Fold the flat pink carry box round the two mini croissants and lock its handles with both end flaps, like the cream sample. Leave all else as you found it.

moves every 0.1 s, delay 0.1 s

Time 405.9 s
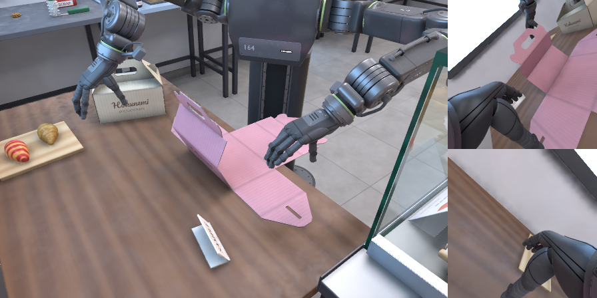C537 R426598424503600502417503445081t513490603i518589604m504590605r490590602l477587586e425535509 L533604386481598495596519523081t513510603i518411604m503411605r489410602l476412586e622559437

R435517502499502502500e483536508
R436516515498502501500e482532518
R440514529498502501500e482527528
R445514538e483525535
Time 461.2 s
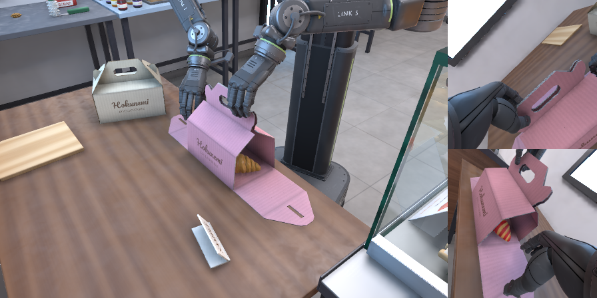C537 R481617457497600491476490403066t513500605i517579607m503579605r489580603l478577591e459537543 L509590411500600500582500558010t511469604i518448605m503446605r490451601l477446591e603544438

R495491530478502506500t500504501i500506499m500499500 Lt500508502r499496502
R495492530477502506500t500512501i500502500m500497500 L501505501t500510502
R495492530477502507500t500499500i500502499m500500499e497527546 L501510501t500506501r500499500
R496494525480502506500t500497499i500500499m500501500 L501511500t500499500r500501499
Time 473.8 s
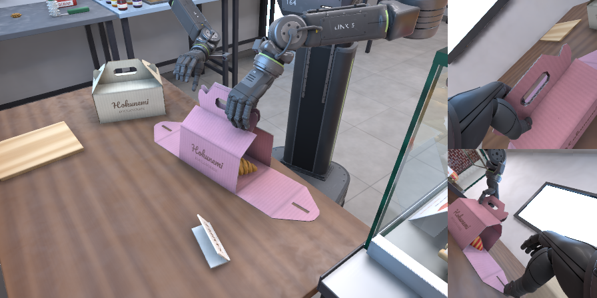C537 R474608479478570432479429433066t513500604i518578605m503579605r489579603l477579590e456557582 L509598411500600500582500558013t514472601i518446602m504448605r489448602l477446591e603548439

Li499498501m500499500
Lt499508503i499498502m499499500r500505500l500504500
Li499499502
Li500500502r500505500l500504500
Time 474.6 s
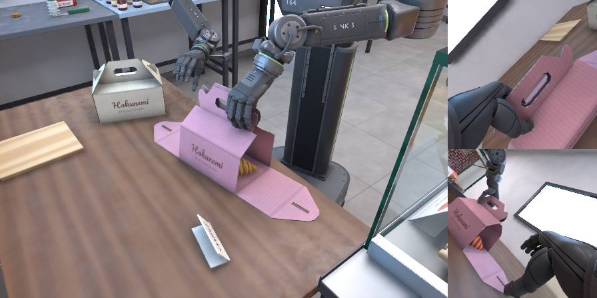C537 R474608479479570432479429433066t513500604i518578605m503579605r489579603l477579590e456557582 L509598411500600500582500558019t513478604i518446605m503447605r489452603l477452591e603548439

Lt500497500i500501500r500499500l499500500
Lt500491499i500503499m500501500l500496500
hold
Li500504499m500502500r500502499l500498500
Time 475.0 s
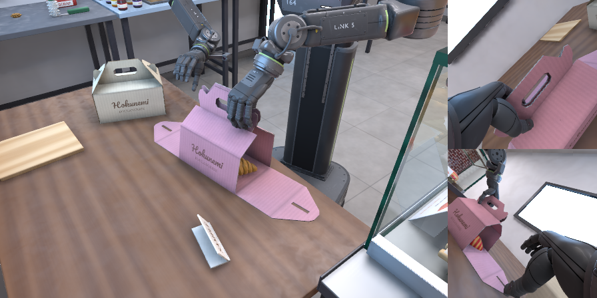C537 R474608479479570432479429433066t513500604i518578605m503579605r489579603l477579590e456557582 L509598411500600500582500558015t513475604i518447605m503448605r489451603l477452591e603548439

Li500505499m500503500
Lt501497499i500506498l500502500
Lt501497499
Lt501496499m500501500l500502500
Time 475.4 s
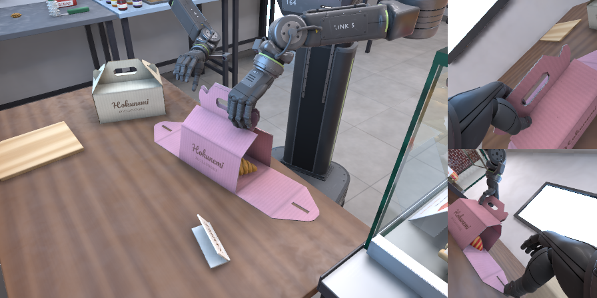C537 R474608479479570432479429433066t513500604i518578605m503579605r489579603l477579590e456557582 L509598411500600500582500558008t513471603i518450605m503450605r489453602l477452592e603548439

Li499503500
hold
Lm500501500
Lt501497500i500504499m500502500l500501500
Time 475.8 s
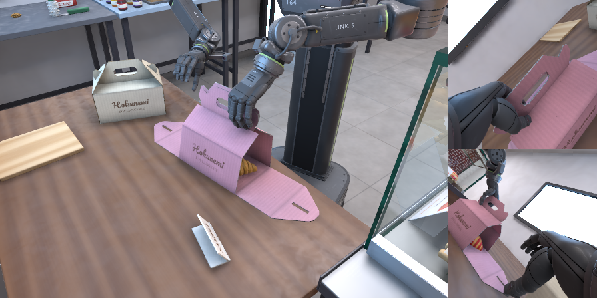C537 R474608479478570432479429433066t513500604i518578605m503579605r489579603l477579590e456557582 L509598411500600500582500558006t513469603i517451605m503451605r489453602l477453591e603548439

Lt501495499i500505498
Lt501494498i500505498m500502499
Lt501493498i500506498m500503499l500502500
Lt501492497i500506498
Lt501491497i500507497
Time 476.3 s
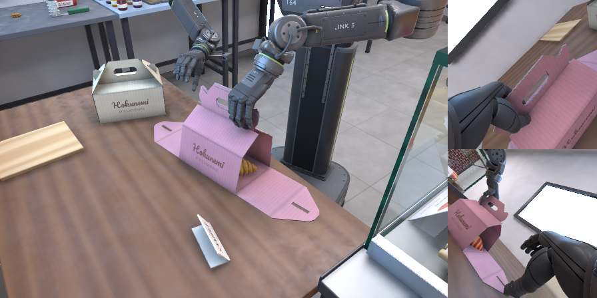C537 R474608479478570432479429433066t513500604i518578605m503579605r489579603l477579590e456557582 L509598411500600500582500558002t513468603i518453605m503454604r489453602l477455592e603548439

Lt501490496i499508497m500502499r501501500
Lt501489496i499509497
Lt501488496m500503499
Lr500501500
Lt500494498i500504498m500501499
Lt500501500i500500499m500499500r500499500
Li500499500r500498500l500499500
Lt500502500i500498500m500498500r500497500l500498500
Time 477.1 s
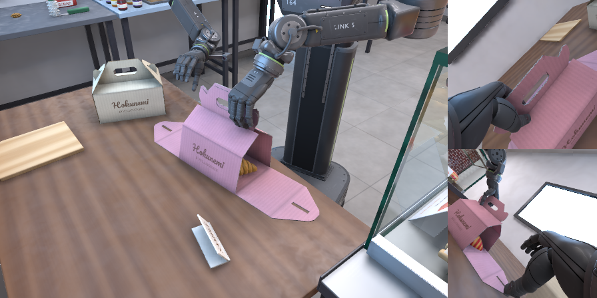C537 R474608479478570432479429433066t513500604i518578605m503579605r489579603l477579590e456557582 L509598411500600500582500558002t513468603i517452605m503454604r490454602l477456592e603548439

Lt500502500i500498500m500498500r500497500l500497500
Lm500498500
hold
Lt500501500
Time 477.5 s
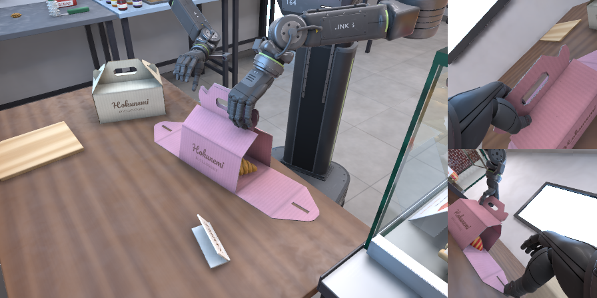C537 R474608479479570432479429433066t513500604i518578605m503579605r489579603l477579590e456557582 L509598411500600500582500558007t513470603i517450605m503452604r490451602l477453592e603548439

L501501501
L501504500
L500508500t500500499
L500510499
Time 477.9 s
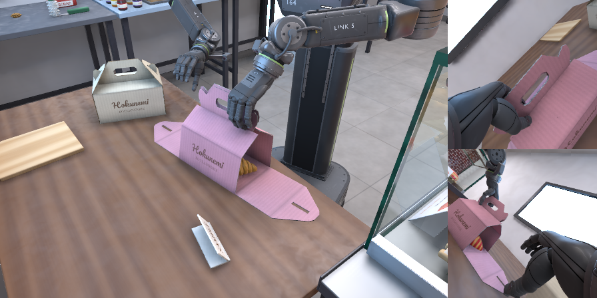C537 R474608479478570432479429433066t513500604i518578605m503579605r489579603l477579590e456557582 L509598411500600500582500558008t513470603i517449605m503452604r490451602l477453592e603548439

L500509499
hold
hold
hold
